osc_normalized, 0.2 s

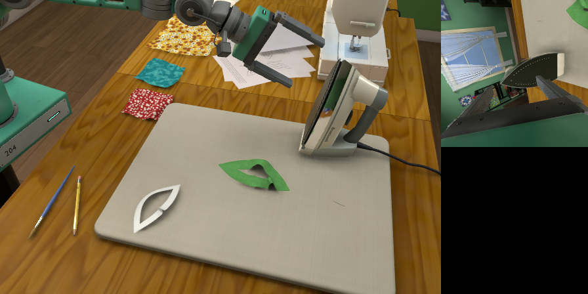R 851 252 257, 85 27 -45, -44 -10 -89, 110. Camera 1036 -546 730, -32 67 -67, 90 43 0

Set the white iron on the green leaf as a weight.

[0.029, 0.006, -0.011, 0.000, 0.000, 0.000, -0.99]
